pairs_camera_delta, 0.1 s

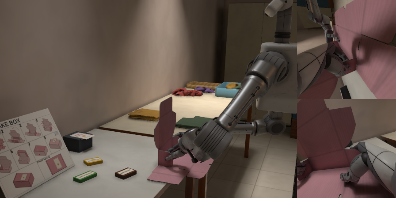R 151 258 1907, -57 56 -60, -82 -43 38, 58, tips 13 16 133, 25 90 136, 7 90 135, -12 90 132. L 92 280 1687, -76 50 42, -47 3 -88, 0, tips 18 -46 132, 23 -60 134, 7 -58 134, -11 -55 130. Base. Camera 1429, 2 -98 -19

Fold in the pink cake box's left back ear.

R: position x=-4 y=+10 z=+2 rotation rx=+1.6 ry=+0.0 rz=+1.2 grip=+6 thumb thumb_x=-1 thumb_y=-5 thumb_z=+1 index index_x=+0 index_y=-1 index_z=+0 middle middle_x=+0 middle_y=+0 middle_z=+0 ring ring_x=+0 ring_y=+0 ring_z=+0 | L: position x=-1 y=-1 z=+1 rotation rx=-0.2 ry=+0.1 rz=+0.0 thumb thumb_x=+1 thumb_y=-32 thumb_z=-17 index index_x=-3 index_y=+26 index_z=-13 middle middle_x=+0 middle_y=+5 middle_z=-2 ring ring_x=+0 ring_y=+4 ring_z=-2 | base forward=+0 left=+0 turn_left=+0.0
